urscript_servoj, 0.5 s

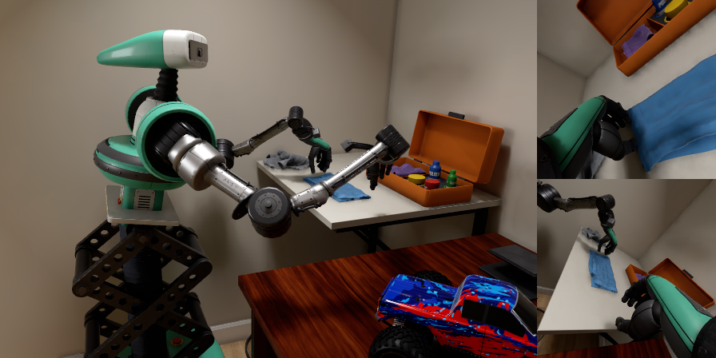R joints 57 48 -14 81 98 -85 -50, 583 -292 116, 15 30 -94, 42 84 34, 28, tips 15 25 124, 21 68 126, 4 68 125, -13 68 121, -28 70 110. L joints 61 13 -38 94 10 -102 40, 611 89 40, 0 10 -99, -99 -14 -1, 29, tips 15 -25 125, 21 -69 125, 4 -68 125, -12 -69 121, -28 -71 109. Torso joints 189. Base. Camera -102 -1298 498, 33 89 -31, 94 -35 1
servoj([0.9869, 0.8394, -0.2362, 1.4077, 1.7131, -1.4917, -0.8792]) # right
rq_move(180) # right
set_thumb([0.015, 0.025, 0.124]) # right
set_index([0.021, 0.068, 0.126]) # right
set_middle([0.004, 0.068, 0.125]) # right
set_ring([-0.013, 0.068, 0.121]) # right
set_little([-0.028, 0.070, 0.110]) # right
servoj([1.0560, 0.2218, -0.6694, 1.6443, 0.1756, -1.7791, 0.7033]) # left
rq_move(179) # left
set_thumb([0.015, -0.025, 0.125]) # left
set_index([0.021, -0.069, 0.125]) # left
set_middle([0.004, -0.068, 0.125]) # left
set_ring([-0.012, -0.069, 0.121]) # left
set_little([-0.028, -0.071, 0.109]) # left
set_torso([0.189])
set_base([0.000, 0.000, 0.0000])

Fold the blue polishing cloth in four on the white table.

set_index([0.021, 0.068, 0.125]) # right
set_middle([0.004, 0.069, 0.125]) # right
set_ring([-0.013, 0.069, 0.121]) # right
set_little([-0.028, 0.070, 0.109]) # right
servoj([1.0247, 0.2280, -0.6790, 1.6375, 0.1593, -1.7431, 0.7152]) # left
rq_move(180) # left
set_thumb([0.015, -0.024, 0.125]) # left
set_index([0.021, -0.068, 0.125]) # left
set_little([-0.027, -0.071, 0.109]) # left
set_base([0.000, 0.000, -0.0001])
